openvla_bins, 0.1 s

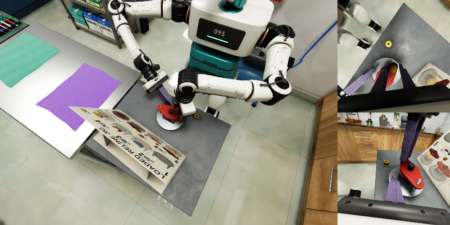R 19 -43 810, 59 78 22, -71 63 -31, 0. L 59 16 720, 0 45 89, 26 86 -43, 38. Base. Camera 736, 0 -45 -89

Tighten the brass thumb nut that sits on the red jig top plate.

125 122 122 128 128 128 0 129 126 122 132 123 120 76 128 128 128
